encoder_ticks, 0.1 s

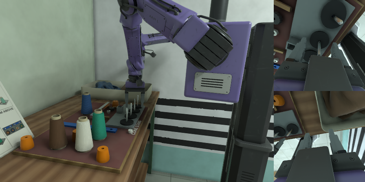R joints 126 57 57 115 -45 -96 70, 455 -237 183, 0 0 -100, 17 -99 0, 50. L joints 128 -5 44 105 -38 -49 24, 392 -24 64, 0 0 -100, -90 -43 0, 69. Torso joints 736. Base. Camera 62 762 341, 37 -90 -23, -92 -38 3
3476,2697,2691,3356,1537,953,2849,50,3499,1991,2551,3245,1620,1492,2317,69,736,0,0,2048

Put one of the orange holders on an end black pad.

3433,2620,2700,3316,1518,1006,2856,50,3576,2062,2601,3275,1697,1394,2295,51,736,0,0,2048
